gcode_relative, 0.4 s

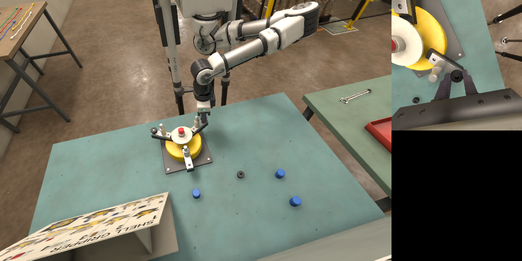R 529 -102 108, 0 1 -100, -97 22 0, 27. Base. Camera 998 -224 679, -58 10 -81, 24 97 -5

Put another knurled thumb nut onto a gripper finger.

G91 G1 X0.0 Y0.0 Z0.0 A-0.2 B0.4 C-49.6 S0.0
